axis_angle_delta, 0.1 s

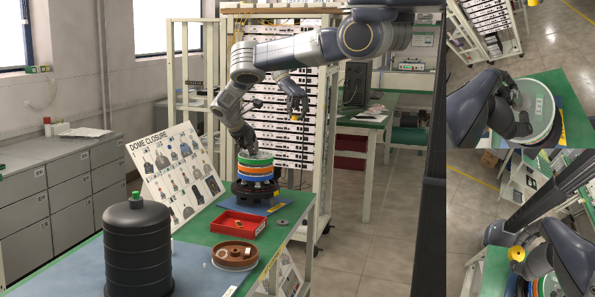R 410 -364 287, 0 0 -100, -95 32 0, 24, tips 15 25 124, 24 63 125, 6 64 125, -10 43 56, -22 42 51. L 479 -142 182, -37 -8 -92, -24 97 2, 20, tips 17 -22 107, 17 -70 108, 6 -44 66, -10 -42 59, -21 -40 53. Base. Camera -111 1341 611, 42 -87 -25, -90 -44 0

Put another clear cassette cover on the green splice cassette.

right position: 0.0 0.0 0.0; gripper: 0.9; thumb: 0.2 1.7 -0.4; index: -0.2 -1.1 -0.4; middle: 0.0 -0.6 -0.2; ring: 0.0 0.0 0.0; little: 0.0 0.0 0.0
left position: 0.0 0.0 -0.1; gripper: 2.4; thumb: 0.0 0.2 0.0; index: 0.0 -0.2 0.0; middle: 0.0 0.0 0.0; ring: 0.0 0.0 -0.1; little: 0.1 0.1 0.0
base: 0.0 0.0 0.0
